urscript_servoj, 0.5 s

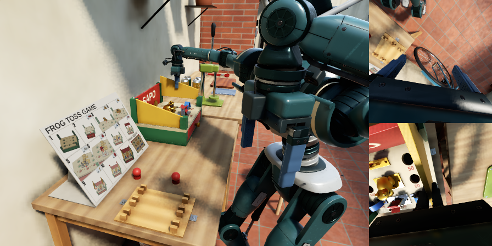R joints 87 100 -82 62 -91 95 -8, 243 -733 203, 0 1 -100, -49 -87 -1, 9. L joints 142 73 -111 122 -62 107 -130, 319 314 354, 0 0 -100, 0 100 0, 110. Torso joints 408. Base. Camera 532 605 563, -22 -89 -40, -97 24 1
servoj([1.5179, 1.7424, -1.4314, 1.0907, -1.5924, 1.6547, -0.1354]) # right
rq_move(235) # right
servoj([2.4858, 1.2715, -1.9410, 2.1210, -1.0843, 1.8676, -2.2679]) # left
rq_move(0) # left
set_torso([0.408])
set_base([0.000, 0.000, 0.0000])

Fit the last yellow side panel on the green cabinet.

servoj([1.4627, 1.7496, -1.5432, 1.1011, -1.5062, 1.5069, -0.1350]) # right
rq_move(255) # right
set_base([0.000, 0.000, 0.0001])
